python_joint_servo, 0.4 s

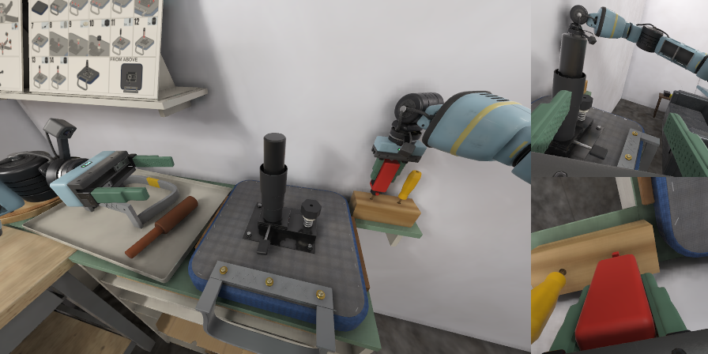R joints 126 36 -100 52 -80 92 -151, 643 -370 166, 2 2 -100, 24 97 2, 42. L joints 108 73 -81 109 -4 54 -85, 449 200 303, 2 -100 -1, -100 -2 0, 90. Torso joints 436. Base. Head 0 35. Camera 186 0 485, 82 0 -57, 0 -100 0
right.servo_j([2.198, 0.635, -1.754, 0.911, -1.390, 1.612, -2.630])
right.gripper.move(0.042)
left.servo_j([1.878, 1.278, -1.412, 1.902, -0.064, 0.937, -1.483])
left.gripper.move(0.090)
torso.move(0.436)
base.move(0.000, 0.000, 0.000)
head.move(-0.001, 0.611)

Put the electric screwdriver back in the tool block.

right.servo_j([2.196, 0.635, -1.754, 0.911, -1.391, 1.611, -2.629])
right.gripper.move(0.070)
